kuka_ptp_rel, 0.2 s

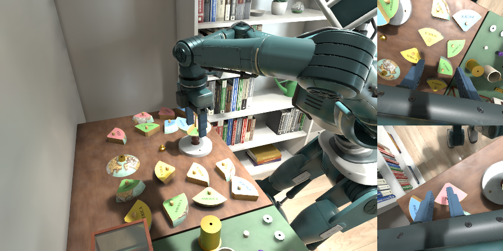R joints 101 44 -106 82 -70 99 -145, 462 -274 139, -35 -2 -94, -3 100 -1, 26. L joints 128 29 -122 89 -53 81 -104, 477 149 249, -6 -3 -100, -48 88 0, 59. Torso joints 317. Base. Camera 481 727 616, 2 -85 -53, -100 -3 -1

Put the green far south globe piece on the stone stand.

R: PTP_REL {A1 -3.91, A2 -3.31, A3 -0.55, A4 -2.68, A5 -1.59, A6 -3.75, A7 -0.34}
L: PTP_REL {A1 -3.06, A2 4.49, A3 -2.96, A4 6.56, A5 -2.84, A6 -7.39, A7 16.44}
L: GRIP(26.0)
